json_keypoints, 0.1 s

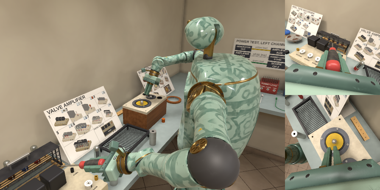R 399 -329 211, 26 36 -89, 81 -59 0, 8. L 417 394 230, 96 -1 -30, -1 -100 1, 29. Base. Camera 99 880 735, 24 -89 -40, -96 -26 0
{"right": {"points": [367.7, -372.3, 318.5, 387.8, -320.5, 211.2, 410.2, -336.7, 211.1]}, "left": {"points": [302.7, 395.1, 265.3, 417.1, 369.3, 230.1, 417.5, 417.9, 229.4]}, "base": [0.0, 0.0, 0.000]}

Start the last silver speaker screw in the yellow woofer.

{"right": {"points": [350.6, -377.1, 299.1, 369.6, -325.0, 191.9, 390.2, -339.0, 191.7]}, "left": {"points": [303.2, 395.0, 265.2, 417.7, 383.3, 229.8, 417.9, 403.8, 229.5]}}
